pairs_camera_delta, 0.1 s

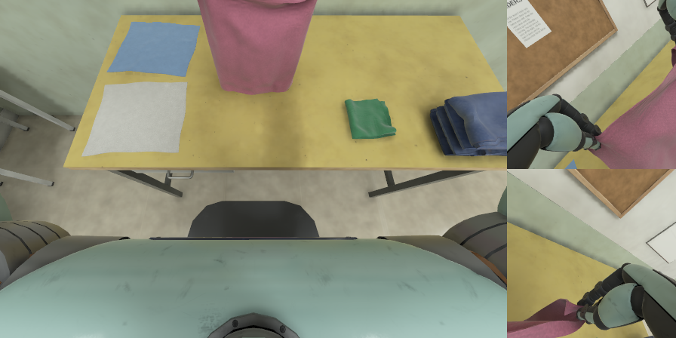R 125 -363 332, 3 25 97, 62 -76 18, 0, tips 14 35 104, 19 44 106, 3 36 103. L -110 -363 332, 27 16 95, -29 96 -8, 0, tips 8 -41 104, 19 -40 105, 3 -46 107. Base. Head 0 63. Camera 1326, 0 -32 -95

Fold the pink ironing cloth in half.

R: position x=+1 y=+0 z=+0 rotation rx=-1.1 ry=+1.2 rz=+6.5 grip=+1 thumb thumb_x=+3 thumb_y=+33 thumb_z=-20 index index_x=-4 index_y=-26 index_z=-14 middle middle_x=+1 middle_y=-5 middle_z=-4 | L: position x=+0 y=+0 z=+0 thumb thumb_x=+10 thumb_y=-34 thumb_z=-21 index index_x=-4 index_y=+22 index_z=-13 middle middle_x=+2 middle_y=+16 middle_z=-9 | base forward=+0 left=+0 turn_left=+0.0 | head pan=+0.0 tilt=-0.1
